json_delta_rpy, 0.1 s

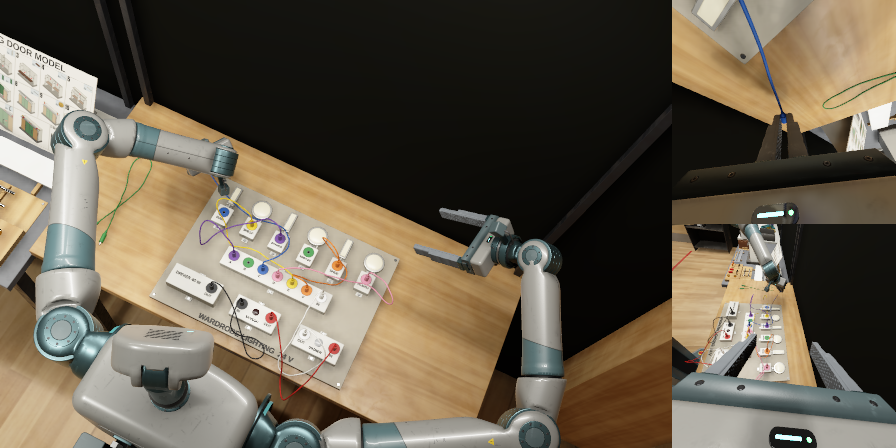R 630 -309 386, 14 80 -59, 98 -17 0, 100. L 706 364 77, 34 55 -76, -86 51 -1, 10. Base. Camera -93 -246 1751, 42 9 -90, 42 -90 11

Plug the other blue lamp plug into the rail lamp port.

{"left": {"position": {"x": -7.0, "y": -7.4, "z": 6.4}, "rotation": {"roll": -6.5, "pitch": 3.5, "yaw": 0.9}, "grip": 0.00}}
